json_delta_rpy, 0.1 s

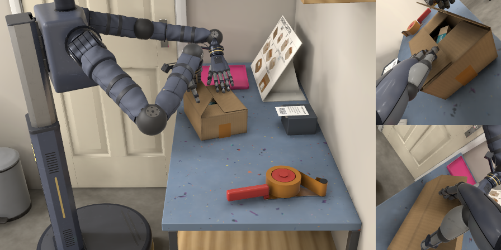R 435 -216 156, 18 -7 -98, 14 99 -4, 96, tips 15 -12 123, 21 106 124, 5 107 125, -9 109 121, -29 105 102. L 611 -57 80, -2 -9 -100, 28 96 -9, 30, tips 56 -104 74, 26 -142 98, 4 -155 100, -18 -145 97, -40 -124 85. Base. Camera -172 -1655 889, 33 81 -49, 92 -39 -4

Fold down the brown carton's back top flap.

{"right": {"position": {"x": 4.1, "y": -0.4, "z": -4.6}, "rotation": {"roll": 0.1, "pitch": 2.6, "yaw": 0.0}}, "left": {"grip": 0.15, "middle": {"middle_x": 0.8, "middle_y": 1.4, "middle_z": 0.4}}}
